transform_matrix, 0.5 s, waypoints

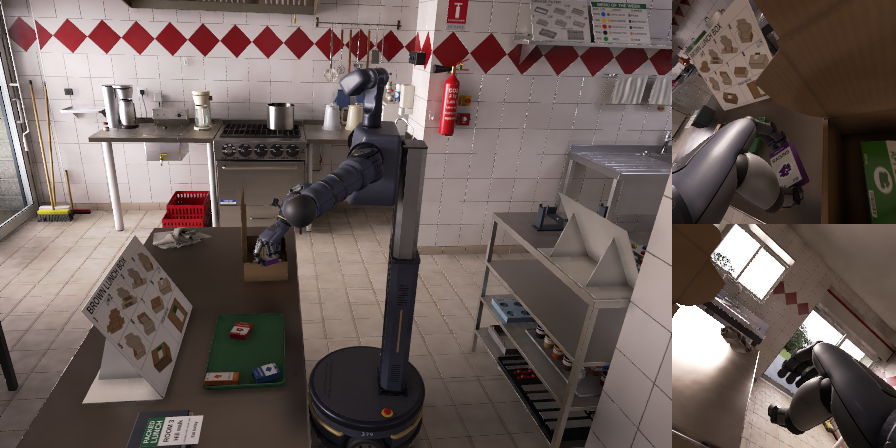R 365 -304 1002, 66 11 -74, 73 12 67, 35, tips 15 22 124, 21 73 125, 4 72 125, -13 73 122, -28 75 109. L 392 257 992, 0 2 -100, -73 -68 -2, 53, tips 15 -14 125, 24 -82 126, 7 -82 125, -10 -43 56, -22 -42 51. Base. Camera 127 1734 1740, 2 -92 -38, -100 -4 3
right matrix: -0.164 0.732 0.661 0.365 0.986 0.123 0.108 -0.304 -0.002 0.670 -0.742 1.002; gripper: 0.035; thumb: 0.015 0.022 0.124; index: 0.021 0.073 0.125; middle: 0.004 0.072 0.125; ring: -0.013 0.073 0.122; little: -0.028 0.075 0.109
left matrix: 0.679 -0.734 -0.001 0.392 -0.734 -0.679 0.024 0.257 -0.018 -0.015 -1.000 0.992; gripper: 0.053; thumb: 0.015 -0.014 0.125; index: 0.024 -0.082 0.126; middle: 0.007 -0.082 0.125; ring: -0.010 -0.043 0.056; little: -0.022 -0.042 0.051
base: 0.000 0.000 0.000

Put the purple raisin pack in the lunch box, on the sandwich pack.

right matrix: -0.164 0.732 0.661 0.365 0.986 0.123 0.109 -0.304 -0.002 0.670 -0.742 1.002; gripper: 0.036
left matrix: 0.321 -0.947 0.001 0.431 -0.947 -0.321 0.011 0.071 -0.010 -0.005 -1.000 0.973; gripper: 0.038; thumb: 0.016 -0.027 0.123; index: 0.024 -0.077 0.125; middle: 0.007 -0.075 0.124; little: -0.021 -0.041 0.051
